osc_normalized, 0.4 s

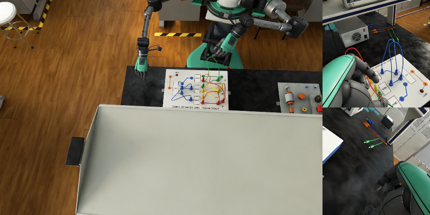R 714 -374 100, 22 3 -97, 95 19 23, 19, tips 15 23 124, 15 70 125, 6 43 74, -10 40 66, -21 39 60. L 556 15 304, 3 -53 -85, -100 -3 -1, 19, tips 15 -23 125, 15 -70 125, 6 -44 74, -10 -40 66, -21 -39 59. Base. Camera 1373 78 1396, -34 -20 -92, -33 94 -8

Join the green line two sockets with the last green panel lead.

[0.031, -0.041, -0.011, -0.029, -0.011, 0.018, 0.61, 0.000, 0.000, 0.000, 0.000, 0.000, 0.000, 0.000, 0.000, 0.000, 0.000, 0.000, 0.000, 0.000, 0.000, 0.000, -0.019, -0.054, 0.033, -0.001, -0.003, 0.025, 0.61, 0.000, 0.000, 0.000, 0.000, 0.000, 0.000, 0.000, 0.000, 0.000, 0.000, 0.000, 0.000, 0.000, 0.000, 0.000, 0.000, 0.000, 0.000]
